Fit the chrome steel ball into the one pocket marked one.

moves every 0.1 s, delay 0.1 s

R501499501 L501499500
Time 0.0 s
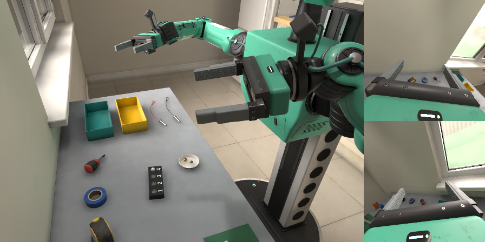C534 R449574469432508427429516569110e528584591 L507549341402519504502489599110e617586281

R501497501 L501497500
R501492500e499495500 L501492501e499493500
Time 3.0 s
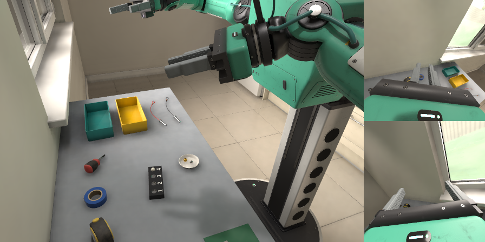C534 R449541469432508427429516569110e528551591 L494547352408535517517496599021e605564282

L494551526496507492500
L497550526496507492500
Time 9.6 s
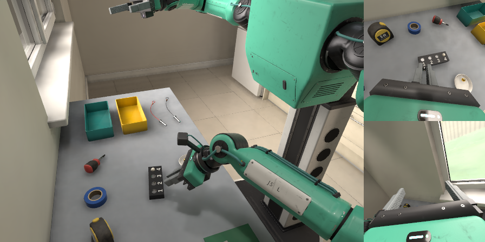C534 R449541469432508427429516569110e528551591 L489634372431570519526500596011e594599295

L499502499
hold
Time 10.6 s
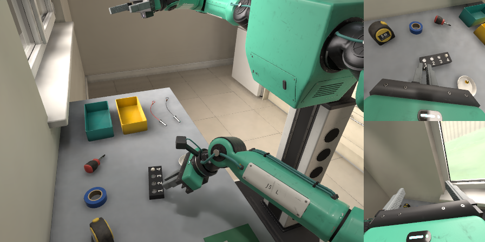C534 R449541469432508427429516569110e528551591 L488636371430569519526500597011e593600296

L484511505
L482514506
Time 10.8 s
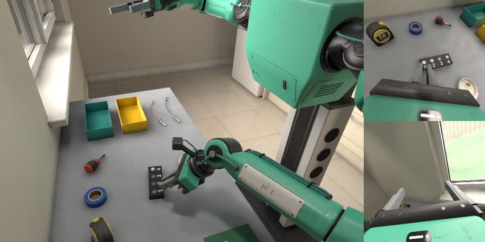C534 R449541469432508427429516569110e528551591 L484638372431569519526500597011e591601297

L484515505
L487514504
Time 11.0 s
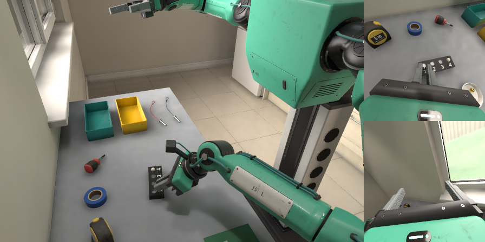C534 R449541469432508427429516569110e528551591 L480641374431570519526500597011e588604299

L493510502
L497507501
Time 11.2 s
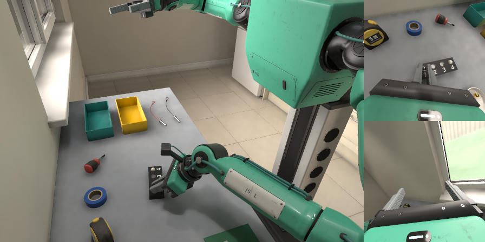C534 R449541469432508427429516569110e528551591 L478644374431570519526500597011e586605301

L499504500
hold
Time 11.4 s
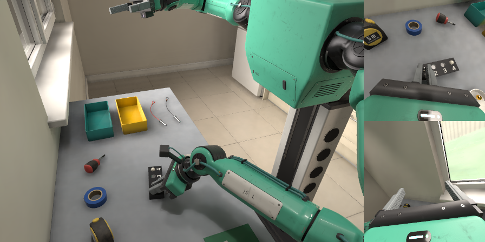C534 R449541469432508427429516569110e528551591 L478645374431569519526500597011e586606301

hold
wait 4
L501500500500500500519
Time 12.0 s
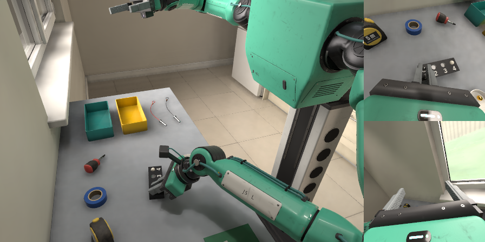C534 R449541469432508427429516569110e528551591 L478645374431569519526500597011e586606301

hold
hold
